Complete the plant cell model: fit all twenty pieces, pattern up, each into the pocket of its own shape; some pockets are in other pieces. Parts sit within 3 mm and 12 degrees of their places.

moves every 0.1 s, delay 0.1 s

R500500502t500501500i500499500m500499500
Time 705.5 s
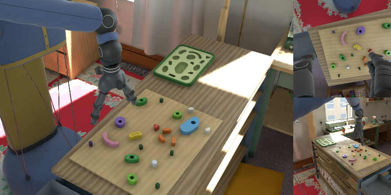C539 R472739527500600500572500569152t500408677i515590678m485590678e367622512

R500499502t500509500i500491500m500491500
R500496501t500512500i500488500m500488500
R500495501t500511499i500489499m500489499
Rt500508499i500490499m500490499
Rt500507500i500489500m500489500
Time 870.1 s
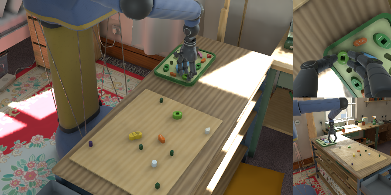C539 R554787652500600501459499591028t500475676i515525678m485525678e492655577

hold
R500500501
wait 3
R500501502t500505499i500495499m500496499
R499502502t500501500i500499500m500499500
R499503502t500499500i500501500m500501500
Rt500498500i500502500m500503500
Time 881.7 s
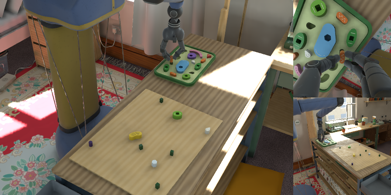C539 R535781687499600500400499502011t500483677i515516677m485516678e507649596

R500506501
R500507501500501500500
R501506501500501500500
R500506501
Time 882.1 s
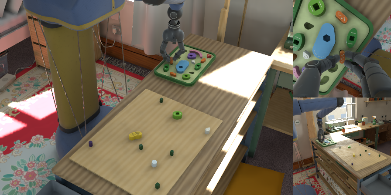C539 R535784687499600500400499503011t500483677i515516677m485516678e508651596

R500506501
R500507501
R500507501
hold
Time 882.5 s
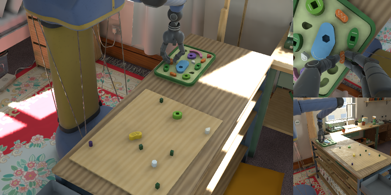C539 R536786687499600500400499504011t500483677i515516677m485516678e508652596

hold
Rt500506498i500495498m500495498
Rt500502499i500498499m500498499
Rt500499500i500501500m500501500
Rt500498500i500502500m500502500
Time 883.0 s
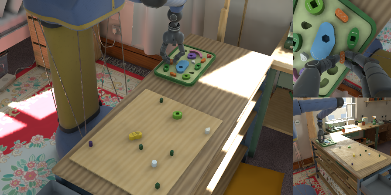C539 R536787687499600500400499504012t500483677i515517677m485517678e508653596

Rt500496500i500503500m500503500
Rt500495500i500504500m500504500
Rt500485500i500512500m500512500
Rt500478500i500515500m500515500
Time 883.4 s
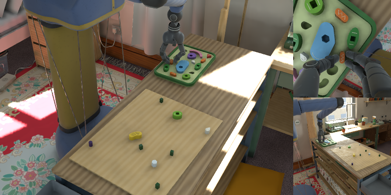C539 R536787687499600500400499504019t500479676i515521678m485520678e508653596

Rt500478500m500515500
Rt500487500m500515501
Rt500489501m500516502
Rt500489501m500517502
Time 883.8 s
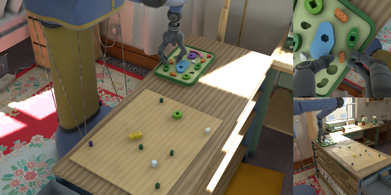C539 R535786687498600500400498504042t500466675i515534678m485527676e508653596

Rt500489502m500518503
R501502501t500488502m500519503
R501500501t500487503m500519504
R501495501m500515503
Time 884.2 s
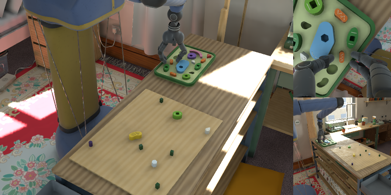C539 R535786687498600500400498504048t500465675i515535678m485537677e508653596

R502488499m500509502
R502483490t500489502m500496500
R502483479m500489499e484475484
R501488466m500489499
